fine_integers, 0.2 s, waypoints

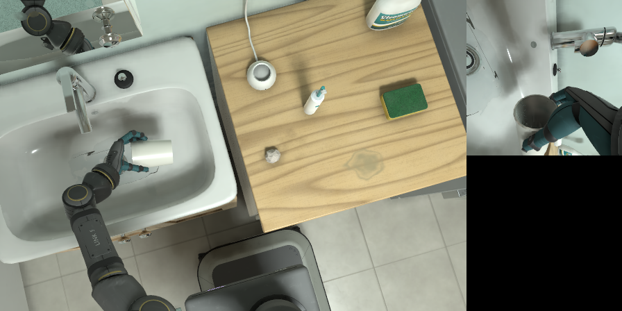R 530 201 858, -7 -66 -74, 99 -14 4, 61, tips 12 1 106, 18 77 107, 4 73 106. Camera 308 26 2039, 13 -3 -99, -27 -96 -1
53031,20060,85782,19342,16572,-7039,6141,1219,82,10601,1788,7677,10720,351,7289,10642

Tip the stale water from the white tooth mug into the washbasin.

53551,21744,85116,20802,17415,-5329,4616,1207,2680,10601,1711,6163,10795,357,6085,10498
